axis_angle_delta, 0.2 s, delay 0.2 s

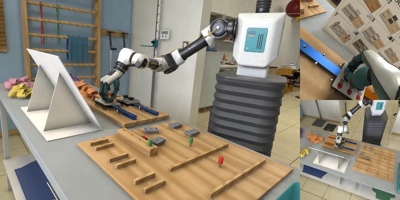R 487 -530 62, 1 0 -100, 96 -27 1, 0, tips 26 49 116, 22 58 124, 6 58 123, -10 42 58, -22 41 52. Base. Camera 1245 116 315, -84 -48 -24, -51 86 7

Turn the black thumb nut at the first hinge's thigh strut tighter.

position: -0.5 -0.3 -0.2; rotation: -0.03 0.03 1.00 5.4; gripper: 4.5; thumb: -1.6 -3.8 0.7; index: 0.2 1.5 0.2; middle: 0.1 1.3 0.2; ring: 0.0 -0.1 0.7; little: 0.1 -0.1 0.7
base: 0.0 0.0 -0.1
